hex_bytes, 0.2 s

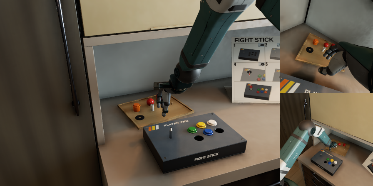R 67 447 812, -19 98 5, -11 -7 99, 42, tips 15 19 124, 24 75 125, 7 75 125. Camera 519, -2 42 91, 100 4 0

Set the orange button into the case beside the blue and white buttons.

9269CB89D7CF87E849903800800800800800800800800800
